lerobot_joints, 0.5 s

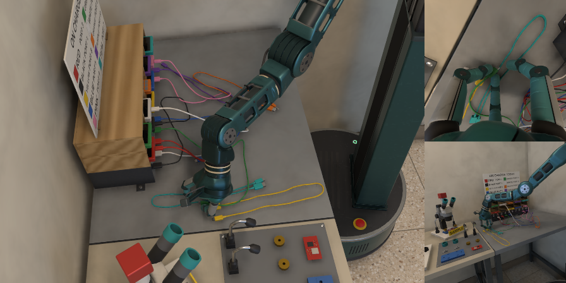R joints -56 42 45 18 -61 115, 419 468 20, 30 -10 -95, 32 -93 20, 23, tips 0 -15 153, 28 16 153, -11 7 153. Torso joints 654. Base. Camera 245 1081 1058, 13 -61 -78, -99 -14 -6
{"j1.pos": -55.5, "j2.pos": 42.5, "j3.pos": 44.7, "j4.pos": 18.3, "j5.pos": -61.0, "j6.pos": 114.7, "grip.pos": 16, "thumb_x.pos": 0.0, "thumb_y.pos": -14.7, "thumb_z.pos": 153.0, "index_x.pos": 28.0, "index_y.pos": 16.1, "index_z.pos": 152.7, "middle_x.pos": -11.4, "middle_y.pos": 6.6, "middle_z.pos": 152.9, "t1.pos": 654.0, "forward.pos": 0.0, "left.pos": 0.0, "turn_left.pos": 0.0}

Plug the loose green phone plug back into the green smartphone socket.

{"j1.pos": -55.5, "j2.pos": 42.5, "j3.pos": 44.5, "j4.pos": 18.2, "j5.pos": -60.9, "j6.pos": 114.7, "grip.pos": 11, "thumb_x.pos": 0.0, "thumb_y.pos": -12.6, "thumb_z.pos": 153.0, "index_x.pos": 28.2, "index_y.pos": 16.3, "index_z.pos": 152.8, "middle_x.pos": -3.7, "middle_y.pos": 2.6, "middle_z.pos": 150.3, "t1.pos": 654.0, "forward.pos": 0.0, "left.pos": 0.0, "turn_left.pos": 0.0}
